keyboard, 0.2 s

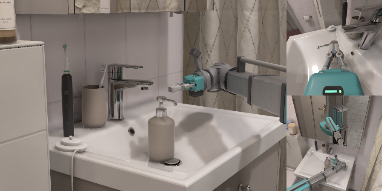R 87 242 1282, -82 11 -56, -57 1 82, 0. Camera 353, 0 20 98, 100 0 0

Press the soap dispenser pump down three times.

> a14 f1 s10
